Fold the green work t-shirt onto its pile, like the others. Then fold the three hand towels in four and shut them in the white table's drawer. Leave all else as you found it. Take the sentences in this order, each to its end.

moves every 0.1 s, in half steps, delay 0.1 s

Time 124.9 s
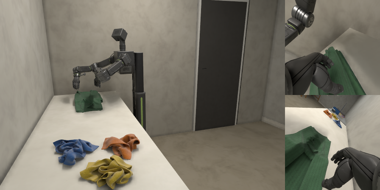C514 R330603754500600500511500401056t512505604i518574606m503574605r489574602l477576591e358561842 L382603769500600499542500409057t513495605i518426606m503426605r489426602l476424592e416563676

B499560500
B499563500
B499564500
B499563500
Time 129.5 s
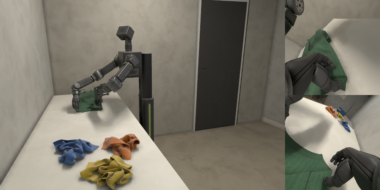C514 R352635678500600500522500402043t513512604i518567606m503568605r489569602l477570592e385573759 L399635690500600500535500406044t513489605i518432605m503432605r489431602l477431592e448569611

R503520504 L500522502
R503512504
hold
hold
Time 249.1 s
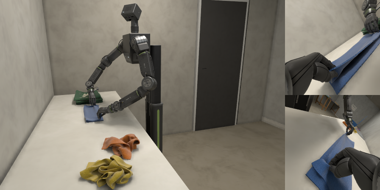C514 R380636711500600500542500409000t513542601i518553606m504545604r489546602l477548592e408537757 L414636622458586529589546495000t515462604i521453607m504457605r489459602l477457592e512566596

Rt500477502i500512500m500518501l500510500 Lt498523500i497486497m500481500r500489500l499488500
Rt500491500i500505500m500509500r500507500l500507499 Lt499510500i499493500m500490501r500491500l501494499
Rt500501500m500503500 Lt500501500i500499500m500498501l501496499
Rm500498500 Li501502501m500503501r500496500
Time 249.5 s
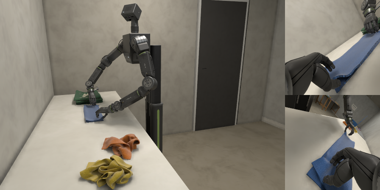C514 R380636712500600500542500409039t513513605i518564605m503565605r490561603l477563592e408537757 L414635622458586528589546495034t512484604i517438604m504437605r489444602l476440592e512566596

Rt500502500 Li500502500l500499500
hold
R502494500t500499500i500501500 L508496500500500498500i500499500m500499500r500499500l500499500
R502484500500502500500 L518492501497500496500i500499500
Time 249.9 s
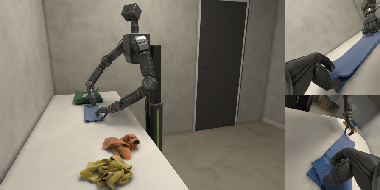C514 R380636712500600500542500409035t513515604i518563605m503564605r489564603l477565591e408537757 L414635622458586528589546495029t513482604i518440605m504440605r489440602l477438592e512566596

R502470500500504500500t500498500i500502500m500502500r500502500l500502500 L531488500497502494500t500503500i500497500m500497500r500497500l500497500
R502458500498506500500 L540480498495502493500
R502448500498510502500t500498500i500502500m500502500l500503500 L538474495490508490500t500504500i500497500m500497500r500496500l500496500
R504442497498512500500 L525464491485516487500
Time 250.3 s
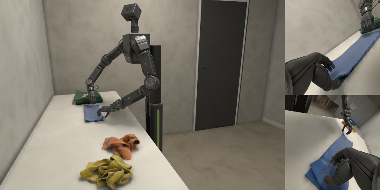C514 R380631712500600500540500408039t513514604i518565605m503565605r489566603l476567591e408534760 L419633622461588526590542493034t512484604i518437605m504437606r489437602l477435592e516564594

R504442497500514500500t500498500i500502500m500502500r500502500 L510456488482526483500t500503500i500497500m500497500r500497500l500497500
R503444495500516500500 L501450485482532479500
R503446495500518500500t500498500i500502500m500502500l500501500e500458533 L497450486481534477500t500504500i500497500m500496499r500497500l500497500
R503448495500518500500i500501500 L497450486479534478500
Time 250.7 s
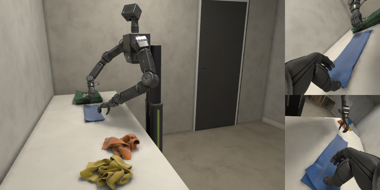C514 R380622711499600500532500405042t513512604i518567605m503567605r489567603l476569591e409527767 L421626621473594522592532476040t512487604i518434605m503434606r489434602l477432592e513556579

R503448495500520500500t500497500i500502500m500502500r500502500l501502500 L494452491480536479500t500504500i500496500m500496500r500496500l500497500
R503448493500522500500t500498500 L487454494478536482500l500497500
R500448492498524498500t500497500i500503500m500503500r500503500l500503500 L473456499478538482500t500504500i500496500m500496500r500496500e375414445
R498450490498524498500 L460458502479538484500i500497500r500497500e366416463
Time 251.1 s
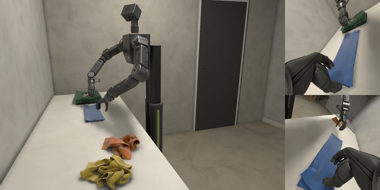C514 R380613710499600501520501402047t513510604i518569605m503569605r489569603l477571591e409520772 L419619619487598514587518455048t512491604i518430605m503430605r489430602l477428592e496543562

R496454491498522500500t500498500i500502500m500502500r500503500l500501501 L451462501481536485500t500504500i500497500m500497500r500496500l501498500e367418477
R496460489500520500500l500501500 L447468502483532487500
R498468490500518500500t500498500i500501500m500501500 L452472505486526489500i500498500m500498500l501499500
R500474492500514500500i500501500l500501500 L462478505488520492500l500499500
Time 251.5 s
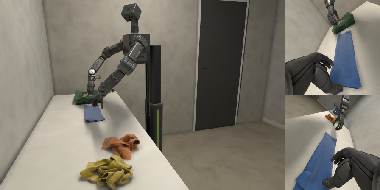C514 R379606709500600500508500400051t512508604i518571605m503571605r489572603l477573592e411515775 L412613620497600505578505437055t512495604i518427605m503427605r489426602l477426592e476530558

R501482496t500499500 L474484503491514496500m500499500
R502488498500504500500 Ll499498500
hold
hold
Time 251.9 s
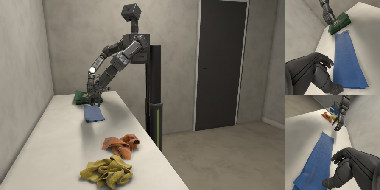C514 R379603708500600500502500400052t512507604i518572605m503571605r489572603l477574592e411512776 L408611620500600500573500431056t512495604i518426605m503426605r489426602l477425592e465524559

hold
hold
L504498497 B500499500
L505498495 B500497500
L508498490 B501495500
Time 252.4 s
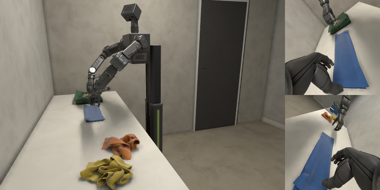C514 R379603708500600500502500400052t512507604i518572605m503571605r489572603l477574592e411512776 L407611620500600500573500431056t512495604i518426605m503426605r489426602l477425592e465524559

L510500486 B501493500
L511500482 B501491500
L512500477 B501489499
L515498473 B501488499
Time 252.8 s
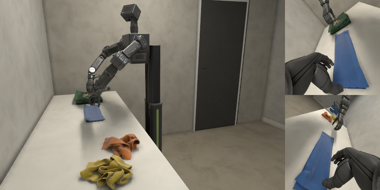C514 R377603711500600500502500400052t512507604i518572605m503571605r489572603l477574592e410512779 L407611620500600500573500431056t512495604i518426605m503426605r489426602l477425592e465523560

L516498468 B501486500
L518498466 B501485500
L518498464 B502485499
L518500464 B502485499
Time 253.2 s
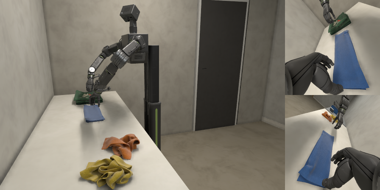C514 R375603716500600500502500400052t512507604i518572605m503571605r489572603l477574592e408512784 L407611620500600500572500431056t512495604i518426605m503426605r489426602l477425592e465520564

L519500462 B502484500
L519500460500498500500 B502483500
L521498461 B502484499
L519498464 B501485499
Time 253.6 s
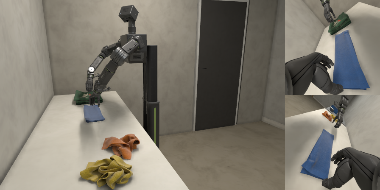C514 R372603723500600500502500400052t512507604i518572605m503571605r489572603l477574592e405512791 L407611620500600500573500431056t512495604i518426605m503426605r489426602l477425592e464516568

L520500466 B501486500
L518500468 B501487500
L515500471 B501488499
L514500475 B501490499
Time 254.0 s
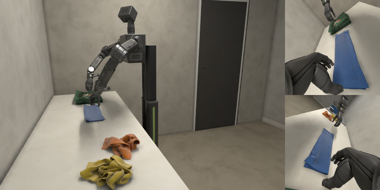C514 R370603729500600500502500400052t512507604i518572605m503571605r489572603l477574592e403512796 L408611620500600500573500431056t512495604i518426605m503426605r489426602l477425592e463512572

L512500479 B501492500
L511498484 B501494500
L508498486 B501496500
B500498500
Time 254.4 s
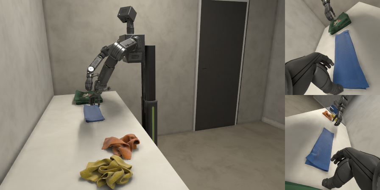C514 R369603732500600500502500400052t512507604i518572605m503571605r489572603l477574592e401512800 L408611620500600500573500431056t512495604i518426605m503426605r489426602l477425592e461509575

hold
hold
hold
hold
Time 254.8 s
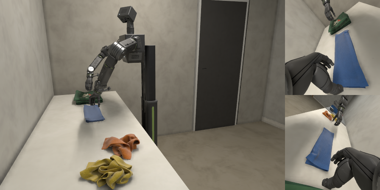C514 R369603732500600500502500400052t512507604i518572605m503571605r489572603l477574592e401512800 L408611619500600500573500431056t512495604i518426605m503426605r489426602l477425592e460508576

R501498504 Ll500499500
R499498515 L499500504500504500500t500501500i500499500m500499500r500499500l500498499
R498498531502502500500 L497502507500508500500t500502500i500498500m500498500r500498500l500497499
R494496554504504499500 L493506507500514500500t500503500i500497500r500497500e448480518
R492492573504506499500 L490510510500520500500i500498500e445490523
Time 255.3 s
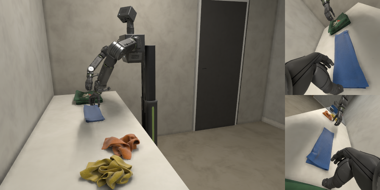C514 R368603733500600500502500400052t512507604i518572605m503571605r489572603l477574592e402512801 L408611620500600500572500431057t512495604i518426605m503425605r489425602l477424591e458507576

R491484589506508501500 L489520514500526500500t500504500i500496500m500497500r500496500l500498499e444502527
R492474597508510500500 L489530516500532500500t500502500i500498500m500498500r500498500e445512531
R498466596508510500500 L489540518500536500500t500505500i500496500m500495500r500496500l500496498e442526538
R505460587508512500500 L489548518500538498500t500502500i500498500m500498500r500498500l500497499e445534541
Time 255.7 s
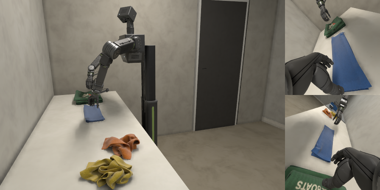C514 R367601748500600503498503400052t512507604i518572605m503572605r489572603l477574592e408509807 L405614622500600500562500421065t512499604i518422605m503422605r489421602l477422591e449507580

R510454571508512498500 L487554519500536500500t500505500i500496500m500495500r500495500l499494498e448542545
R513448559510514498500 L489558518500534500500t501502500i500498500m500498500r500498500l499496498e452550548
R519444543510516498500 L491560518500532500500t501503500i500497500m500496500r500497500l499496498e464556546
R523440532510518498500 L493558516498528500500i500498500e475558541
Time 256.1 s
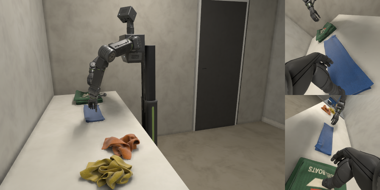C514 R368594761501600508491508401052t512507604i518572605m503572605r489572603l477574592e416504814 L403623625500600501544500410073t512504604i518418605m503418605r489417602l477419589e440513587

R524446520508516498500 L496552513498522500500
R521456512506512499500 L500542508500516500500l500497499
R515472505 L501526504
L500512502500504502500
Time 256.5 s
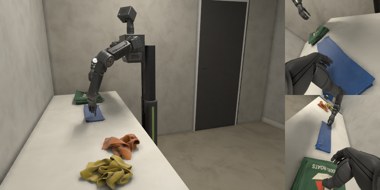C514 R371585766502599513482513403052t512507604i518572605m503572605r489572603l477574592e424500818 L402632627501600500530500405077t513505604i518416605m503416605r489416602l477418589e437522594

hold
hold
hold
hold
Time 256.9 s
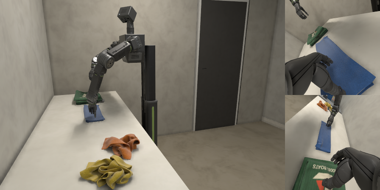C514 R372584766503599513481514403052t512507604i518572605m503572605r489572603l477574592e426500819 L401633627500600500529500404077t513506604i518416605m503416605r489416602l477416588e437524595

L504506499t500499500i500501500m500501500r500501500l500501501
R502498500 L504512497t500497500i500503500m500503500r500502500l500501500e507516503
L504518497t500491501i500504501m500502500l500502501e509524504
L501520496t500497500i500502500m500502500l500502501e507524507
L502520498t500494501i500503500m500502500r500502500e506524509
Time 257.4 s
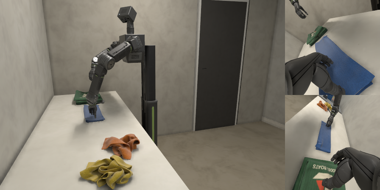C514 R372584766503599513481514403052t512507604i518572605m503572605r489572603l477574592e426500819 L401635627500600500529500404069t513500605i518419606m503418605r489418602l477419589e438526595

L502518498t500487500i499507500m500505500e506522509
L504514499t499502500i500500499m500502500e505516507
Li500498500e503510504
Lm500499500
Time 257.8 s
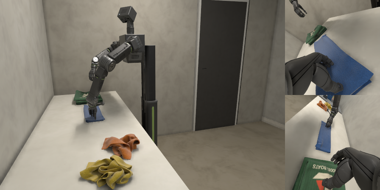C514 R372583766503599513481514403052t512507604i518572605m503572605r489572603l477574592e426500819 L401638627500600500529500404060t513495605i518423605m503421605r489419602l477419589e439529596

Lt500505499
hold
Lt501502499
hold
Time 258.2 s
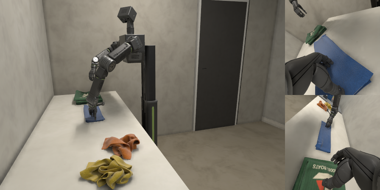C514 R372583766503599513481514403052t512507604i518572605m503572605r489572603l477574592e426500819 L401639627500600500529500404068t512502604i518420606m503421605r489419602l477419589e439530596

L502502500
L502504500t500500501
L502506500
L502508500t500499500m500499500
hold
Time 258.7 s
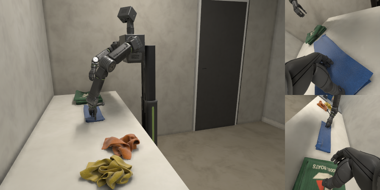C514 R372583766503599513481514403052t512507604i518572605m503572605r489572603l477574592e426500819 L401639627500600500529500404069t513502605i518420606m503421605r489419602l477419589e439530596

Lt500496500i500501500m500502500r500505500l500504502
Lt500489501i500506500m500504500r500507500l500506502
Lt500488501m500505500r500507500
Lt500492501l500504501
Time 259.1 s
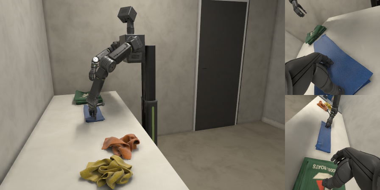C514 R372583766503599513481514403052t512507604i518572605m503572605r489572603l477574592e426500819 L401640627500600500529501404066t512500604i518421606m503422605r489423602l477422591e439531597

Lt501490500i500506500m500505500r500504500l500503500
L502506500t501493500r500504500l500503500
Lt501486499i500509500m500506500
L500504502t501482498i500511500m500507500r500504500l500503500
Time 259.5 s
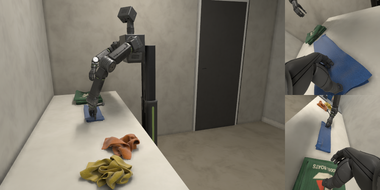C514 R372584766503599513481514403052t512507604i518572605m503572605r489572603l477574592e426500819 L401640627500600500529500404054t512493605i518425605m503426605r489428602l477428592e439531597

L501504504t502477496i500514499m500509499r500504500l500504500
L501504504t501485497m500509499r500507500l500507500
L501504504t501494499m500506500l500505500
L501504504t499506501i500501500m500500501r500501500l500500501
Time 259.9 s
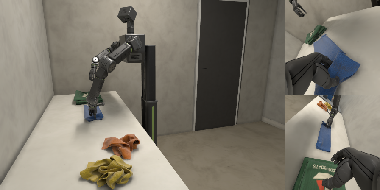C514 R372584766503599513481514403052t512507604i518572605m503572605r489572603l477574592e426500819 L401640628500600500529501404026t514474602i518436605m503434604r489434602l477432592e439531597

L501504504t499513502i500497500m500498501r500498500l500497500
L501504504t499514502i500495501m500496501r500496500l500497500
L501504504t499510502i500498501m500499501r501500500l500501500
L501504504t499507501r500501500
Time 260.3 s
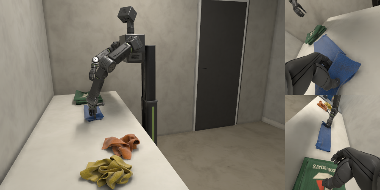C514 R372583766503599513481514403052t512507604i518572605m503572605r489572603l477574592e426500819 L401640629500600500529501404032t513481604i518437605m503436604r489435602l477432592e438531597

L501506506t500501500r500505500l500505500
L501506506t501487498i500505499m500502500r500506500l500506500
L501504506t502472492i500512497m500505499
L499504506t504460483i499519495m500509498
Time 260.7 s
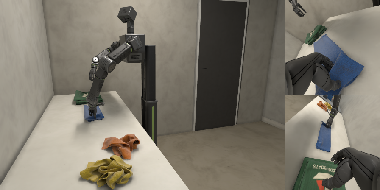C514 R372583766503599513481514403052t512507604i518572605m503572605r489572603l477574592e426500819 L401640630500600500529500404033t513484604i518439605m503438604r489438602l477437592e438531598

L499504506t504466483i499520494m500510498r500504500l500504500
L501504504t503477487i500518494m500509498r500505500l500505500
L501504504t504478487i500518494m501509498r500505500l500505500
L501504504t504477486i500519493m501510497r500505500l500504500
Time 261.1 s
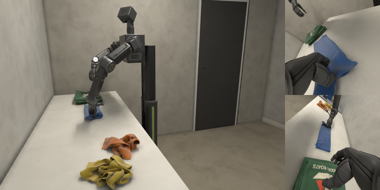C514 R372584766503599513481514403052t512507604i518572605m503572605r489572603l477574592e426500819 L400640631500600500529501404006t514463600i517446604m503443604r490443602l477442592e438531598

L501504506t503476486l500503500
L501504506i499519493m500510497r500504500l500503500
L502506508t503475485i499520493m500510497r500504500
L502506508l500502500
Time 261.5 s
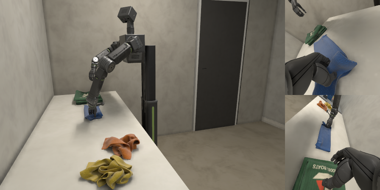C514 R372583766503599513481514403052t512507604i518572605m503572605r489572603l477574592e426500819 L400640632500600500529501404004t514463600i517446604m504445604r490446603l477446592e437531599

L499504506t504474484i500521492m501510497r500504499
L499504506m501511496l500502500
L499506506
Lt506473483i503521491
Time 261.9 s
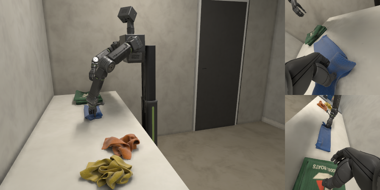C514 R372583766503599513481514403052t512507604i518572605m503572605r489572603l477574592e426500819 L400640633500600500529501404004t512463600i514447605m504446604r489448603l476448592e437531599

L500504502r500503500
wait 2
Ll500501500
Lt506472483
hold
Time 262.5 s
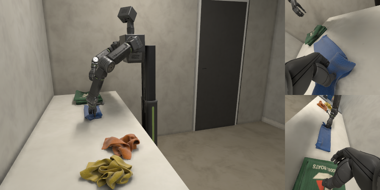C514 R372583766503599513481514403052t512507604i518572605m503572605r489572603l477574592e426500819 L399640634500600500529500404004t512463601i514447605m504446604r489449603l476450592e437531599

hold
Lm500511496
L502500500498500498500
L500488502495500497500i503522491
L499472506491500496500r501503499
L498454513487500496500t506472482e474444493
L496436519481500496500m500512495r500503499l500501500e461424499
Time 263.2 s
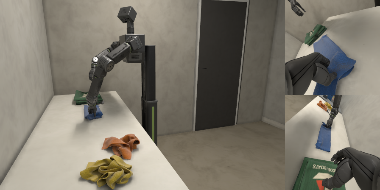C514 R372584766503599513481514403052t512507604i518572605m503572605r489572603l477574592e426500819 L399638634501600498529498404003t513463601i517447605m504446605r489449603l476450592e435529599

L495428525478500492500r500503499e456416506
L492426534476500490500i498523490e456420515
L488432541474500491500t504471481m500512495e456432525
L485438548474500493500e457442533
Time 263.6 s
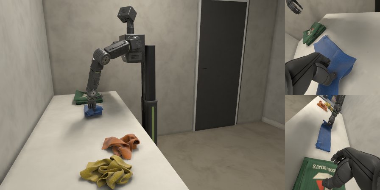C514 R372583766503599513481514403052t512507604i518572605m503572605r489572603l477574592e426500819 L398627637505599486528486405003t514463601i519447605m504447605r489451603l476451592e429516599

L482444552475500495500e459452541
L482452552477498494500l500501500e458460549
L484464546481498496500r500502500e466470545
L488476533487498496500m500512495e476482535
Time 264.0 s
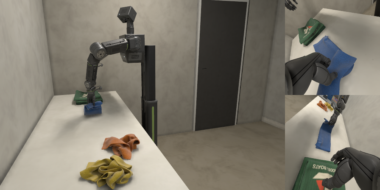C514 R372583766503599513481514403052t512507604i518572605m503572605r489572603l477574592e426500819 L396618646509596473527471408003t515463602i519448605m504447605r489451603l476451592e422507606

L496486519e487492519
L500492508496500499500e496496509
Le498502502
hold
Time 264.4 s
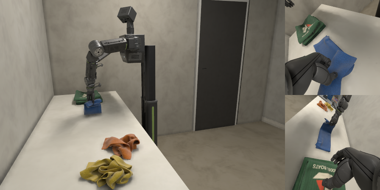C514 R372584766503599513481514403052t512507604i518572605m503572605r489572603l477574592e426500819 L394615650510594467527466410003t515464602i520448605m505447605r489452603l476452592e419504610

hold
hold
hold
hold
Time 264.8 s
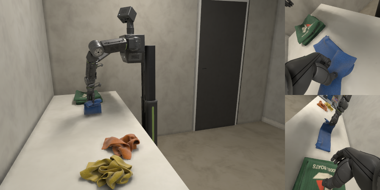C514 R372583766503599513481514403052t512507604i518572605m503572605r489572603l477574592e426500819 L394615650510594466527465410003t515464602i520448605m505447605r489452603l476452592e419504610

hold
B500495500
B500484500
B500471500
R500502508500500500500 B500460499
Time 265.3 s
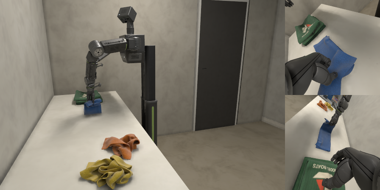C514 R371583767503599514481514403052t512507604i518572605m503572605r489572603l477574592e425500822 L393615651510594467527465410003t515464602i520448605m505447605r489452603l476452592e418504613

R498504513 Lt503470480 B500453499
B500452499
B500456500
B500465500
